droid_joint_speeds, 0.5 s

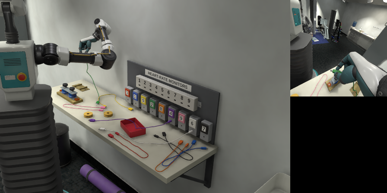R joints 31 73 99 129 -103 -30, 353 -367 1231, -27 29 -92, 39 91 17, 0, tips 15 36 124, 16 56 125, 6 45 63, -10 43 56, -22 42 51. Torso joints 445. Base. Camera -1737 -343 1829, 89 -19 -41, -21 -98 1

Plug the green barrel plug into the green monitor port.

[0.61, 0.02, -0.12, 0.15, -0.02, 0.08, 1.00, 0.000, 0.000, 0.000, 0.000, 0.000, 0.000, 0.000, 0.000, 0.000, 0.000, 0.000, 0.000, 0.000, 0.000, 0.000, 0.000, 0.000, 0.000, 0.000]
